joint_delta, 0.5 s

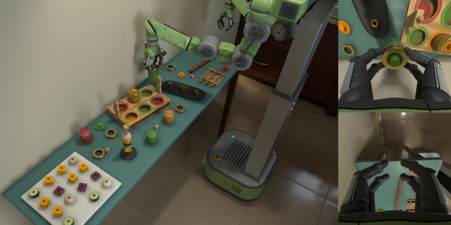R joints 23 -18 89 38 126 139 -76, 469 -364 140, 0 -1 -100, -100 1 0, 26, tips 18 -21 147, 18 21 146, -18 21 146, -18 -21 146. L joints 16 12 71 25 52 -137 -58, 570 339 160, 0 -1 -100, 6 100 -1, 38, tips 20 27 145, 18 -27 145, -18 -28 145, -18 28 146. Torso joints 761. Base. Camera -260 1405 1131, 39 -59 -70, -82 -57 3

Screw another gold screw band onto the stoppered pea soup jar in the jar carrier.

R500501497501501498501501t500501500i500500500m500500500r500501500 L595543455468453563659485t499469486i503545477m503546476r503454476 T501 B500500500
